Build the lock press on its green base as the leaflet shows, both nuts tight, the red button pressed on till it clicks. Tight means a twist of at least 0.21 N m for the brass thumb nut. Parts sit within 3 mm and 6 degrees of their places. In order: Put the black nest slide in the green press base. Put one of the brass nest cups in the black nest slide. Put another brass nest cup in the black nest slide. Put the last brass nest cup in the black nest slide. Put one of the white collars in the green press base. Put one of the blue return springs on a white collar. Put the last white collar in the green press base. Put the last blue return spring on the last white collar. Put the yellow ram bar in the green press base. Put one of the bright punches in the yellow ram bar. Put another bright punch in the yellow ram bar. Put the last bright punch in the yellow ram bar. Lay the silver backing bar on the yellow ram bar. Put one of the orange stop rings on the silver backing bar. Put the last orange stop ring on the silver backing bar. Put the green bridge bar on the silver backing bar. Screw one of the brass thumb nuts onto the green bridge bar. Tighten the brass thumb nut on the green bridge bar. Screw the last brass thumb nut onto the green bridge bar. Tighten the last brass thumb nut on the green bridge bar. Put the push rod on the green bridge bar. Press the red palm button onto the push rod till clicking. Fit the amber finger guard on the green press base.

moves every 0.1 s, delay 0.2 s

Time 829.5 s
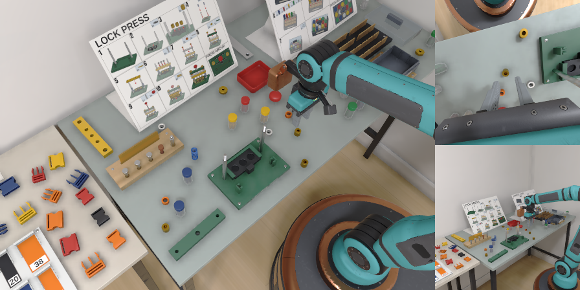C557 R562720410500600499424499436033

R502506499501500500500
hold
hold
hold
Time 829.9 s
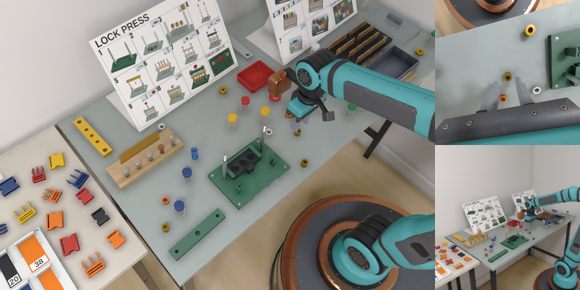C557 R563726411500600499424500435033

R500503500
R500507500
R500513500
R500518499
R501518499
